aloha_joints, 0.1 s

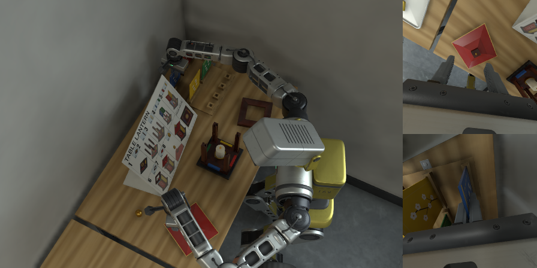R joints 82 50 -81 45 83 -86 -74, 550 -491 102, 5 -2 -100, 93 -37 6, 2. L joints 98 47 -81 98 -82 104 -128, 450 220 238, 0 0 -100, 0 -100 0, 60. Torso joints 379. Base. Camera 297 698 1856, 5 -45 -89, -100 -10 -1
[1.706, 0.828, -1.408, 1.717, -1.440, 1.816, -2.229, 0.54, 1.437, 0.878, -1.411, 0.787, 1.456, -1.495, -1.290, 0.02, 0.379, 0.000, 0.000, 0.000]

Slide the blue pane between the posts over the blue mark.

[1.706, 0.830, -1.408, 1.719, -1.440, 1.815, -2.229, 0.54, 1.465, 0.886, -1.404, 0.803, 1.449, -1.529, -1.284, 0.00, 0.379, 0.000, 0.000, 0.000]
